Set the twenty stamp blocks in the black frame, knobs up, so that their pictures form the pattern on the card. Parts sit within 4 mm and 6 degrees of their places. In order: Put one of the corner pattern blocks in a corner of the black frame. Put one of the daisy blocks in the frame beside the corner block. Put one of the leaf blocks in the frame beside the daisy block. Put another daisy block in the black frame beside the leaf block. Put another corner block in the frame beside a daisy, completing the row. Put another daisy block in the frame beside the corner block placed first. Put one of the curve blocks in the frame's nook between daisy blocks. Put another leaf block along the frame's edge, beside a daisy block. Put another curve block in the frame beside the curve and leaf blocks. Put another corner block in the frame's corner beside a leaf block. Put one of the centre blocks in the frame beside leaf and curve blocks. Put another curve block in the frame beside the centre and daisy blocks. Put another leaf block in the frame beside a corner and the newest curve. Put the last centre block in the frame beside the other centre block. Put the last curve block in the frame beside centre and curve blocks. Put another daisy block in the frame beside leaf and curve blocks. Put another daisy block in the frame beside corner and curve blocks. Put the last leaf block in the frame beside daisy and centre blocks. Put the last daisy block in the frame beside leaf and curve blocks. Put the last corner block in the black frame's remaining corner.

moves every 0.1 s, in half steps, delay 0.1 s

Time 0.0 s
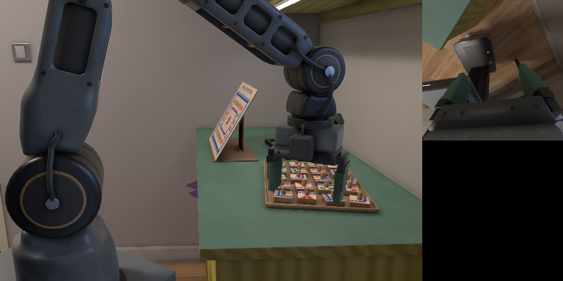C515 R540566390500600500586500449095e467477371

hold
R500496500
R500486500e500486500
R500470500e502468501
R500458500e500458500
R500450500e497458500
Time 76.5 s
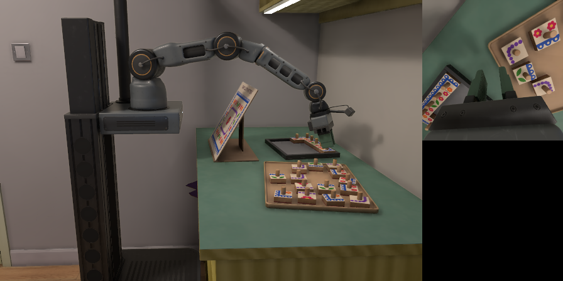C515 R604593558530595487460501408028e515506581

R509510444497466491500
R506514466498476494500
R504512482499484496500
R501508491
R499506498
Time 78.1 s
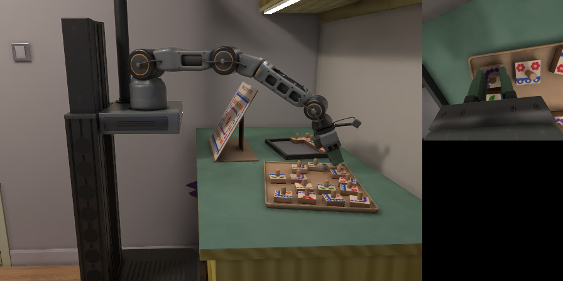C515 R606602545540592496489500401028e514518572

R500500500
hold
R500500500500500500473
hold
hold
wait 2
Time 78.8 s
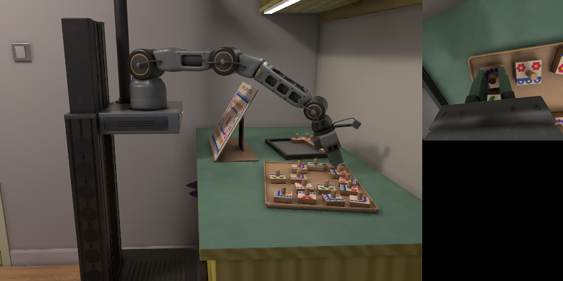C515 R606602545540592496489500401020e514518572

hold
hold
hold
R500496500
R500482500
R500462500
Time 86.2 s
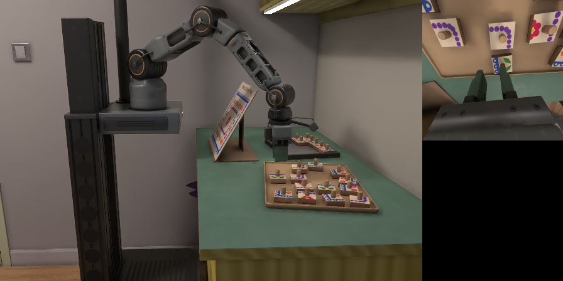C515 R553594522503600501498501400028e499488558

R496518487499502503500
R499510496
hold
hold
hold
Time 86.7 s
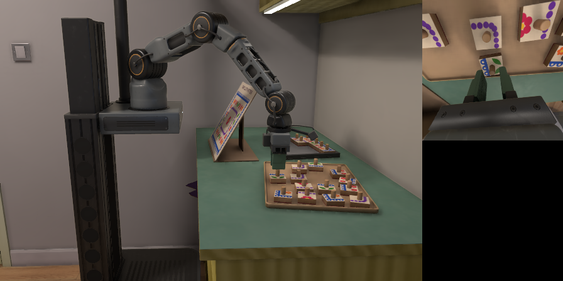C515 R551597518500600500496500400028e499492556

hold
R500510500
R500520500
R500524500
R500522500
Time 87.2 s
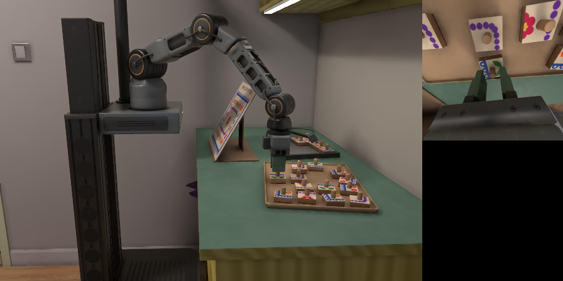C515 R551600518500600500496500400028e500493556

R500518500
R500512500
hold
hold
hold
R500500500500500500472
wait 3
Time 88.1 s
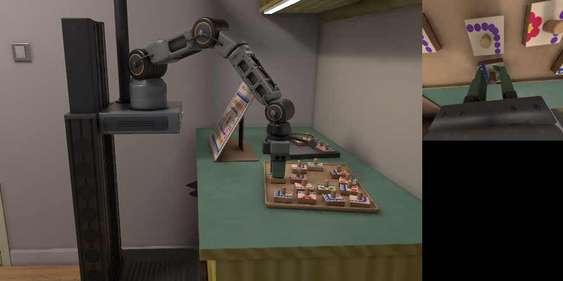C515 R551604518500600500496500400028e500496555

hold
hold
hold
hold
R500490500
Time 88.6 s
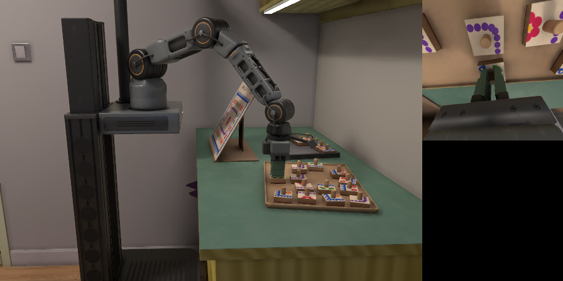C515 R551604518500600500496500400011e500496555

R500472500
R502450506500498500500
R506432513
R517440539501496502500
R534464571
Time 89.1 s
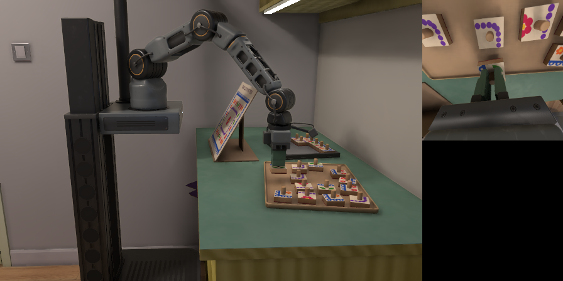C515 R552594520500600500497500400011e499489557

R546488592500496500500
R550498597500496500500
R548498598502496499500
R546500599502496499500
R543500602500494500500
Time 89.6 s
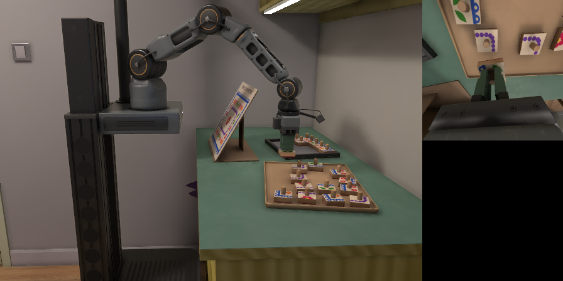C515 R563589543500600500500500400011e504485570

R539500603
R535500602502496499500
R531500604502496499500
R529500604500496500500
R523500606500496500500
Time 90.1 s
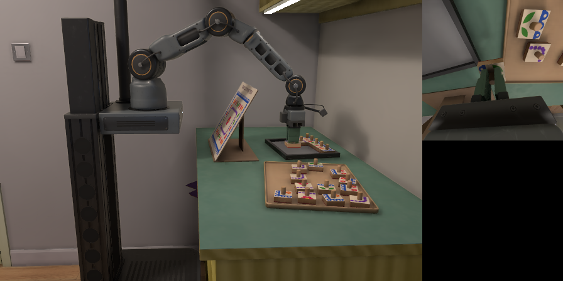C515 R574589571500600500505500400011e509486585

R519500607502494499500
R516498609502494499500
R511500608500496500500
R509500609500496500500
R507500609500496500500
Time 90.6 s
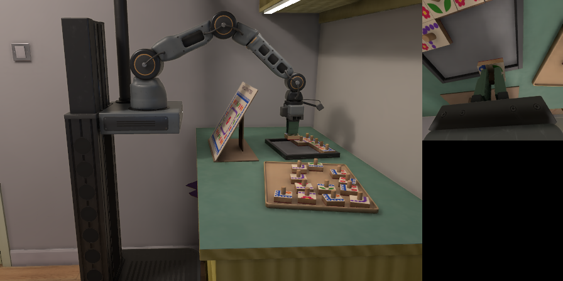C515 R579589601499600500509500400011e511488600

R507500607502496499500
R507502601502496499500
R505504589500496500500
R503508571500496500500
R503512547502496499500
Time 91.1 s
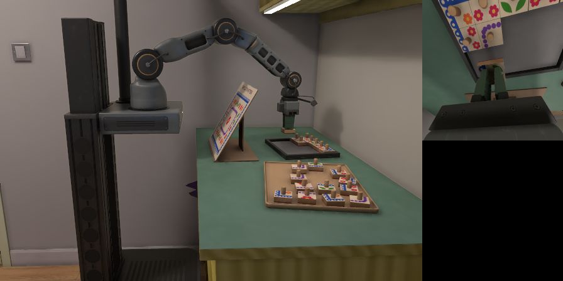C515 R581590629499600500513500401011e512493614

R503512527
R502508512
R501506502
hold
hold
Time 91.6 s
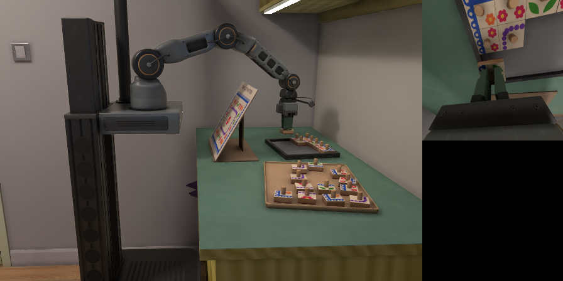C515 R581592637500600500515501401011e512496618

R500498500
hold
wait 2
R500514500
R499528498
R499534498
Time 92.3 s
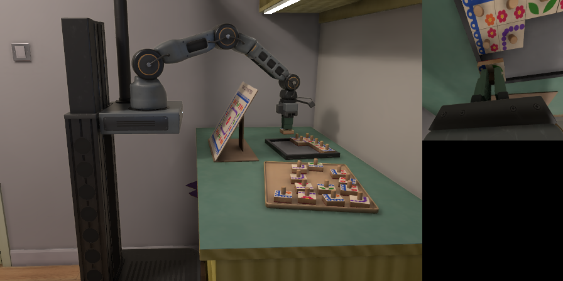C515 R581593636500600501515501401011e512497618

R500532500
R500528500
R500522500
R501514504
R503508508
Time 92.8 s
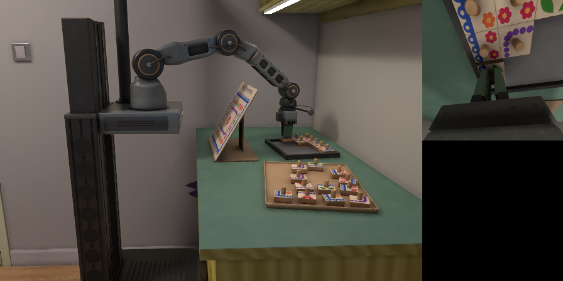C515 R581601636500600500515501401011e514503618

R502504506
R501504502
R500504500
hold
hold
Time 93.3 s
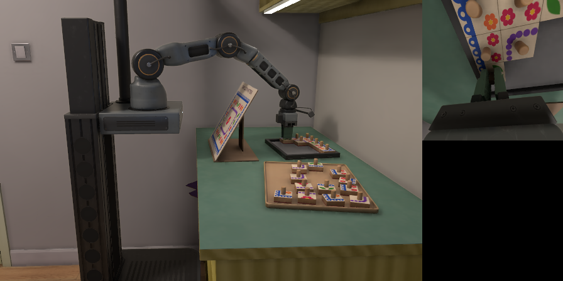C515 R581603637500600500515500401011e514505619

R500500500500500500517
hold
hold
hold
hold
hold
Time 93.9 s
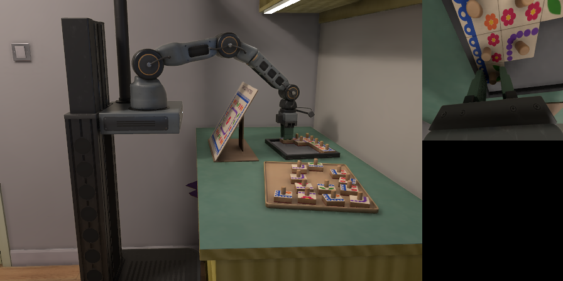C515 R581603637500600500515500401028e514505619

R500498500
R500482500
R499466496500498500500
R497456478500490500500
R495456453500480500500
R494470426500470500500
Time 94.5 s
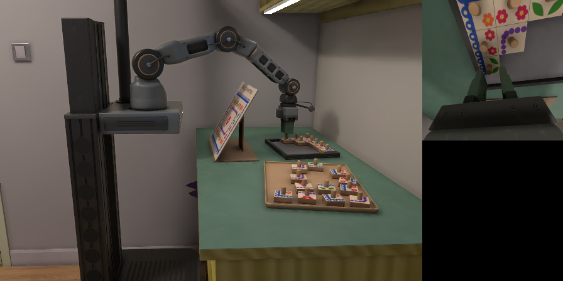C515 R581596634500600500520500402028e513499617

R494488407500466500500
R493498399500464500500
R492500395498464501500
R490500396498464501500
R491500398500464500500
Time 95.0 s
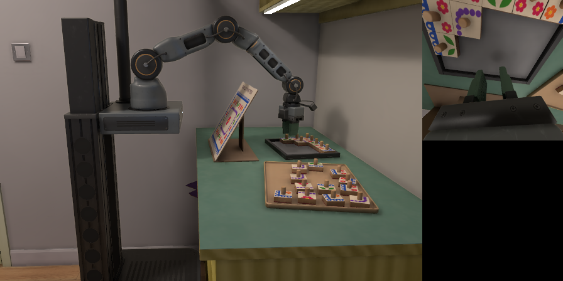C515 R579593608500600500551500414028e512491605

R493500397500464500500
R493500397500464500500
R490500396498462501500
R491500398498462501500
R493500397500464500500
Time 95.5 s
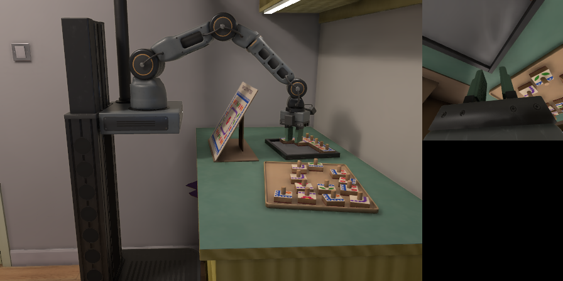C515 R577593579500600500577500436028e511489590

R493500399500464500500
R491500398500464500500
R490502400500464500500
R493506410497464499500
R494510426497466499500
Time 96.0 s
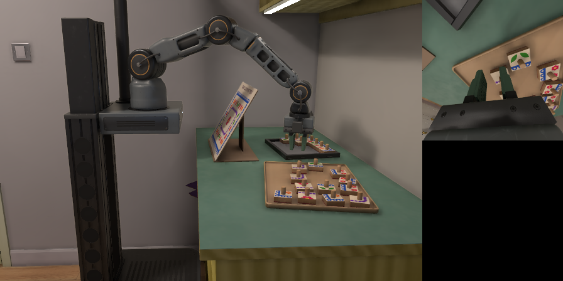C515 R574593552500600501594500466028e510493575

R495516449500472500500
R498518469500480500500
R499516485
R501510496
hold
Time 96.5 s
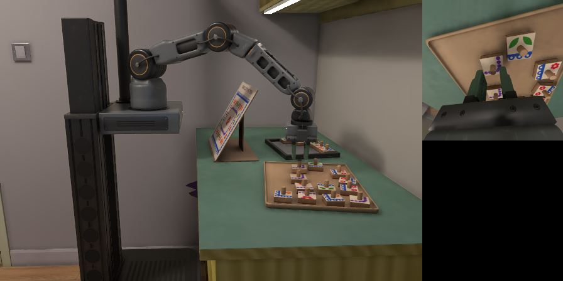C515 R573597541500600500599500484028e509498569

R501500502500500500500
hold
hold
R500508500
R500518500
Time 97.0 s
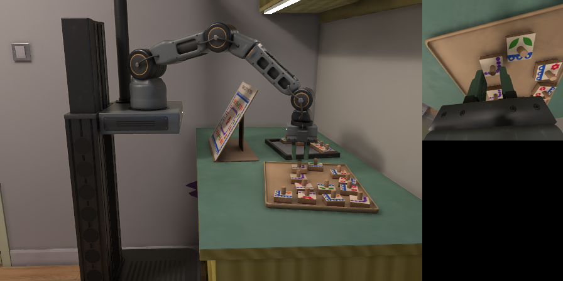C515 R573598541500600500599500484028e509499569

R500524500
R500524500
R500518500
R500512500
R500506500
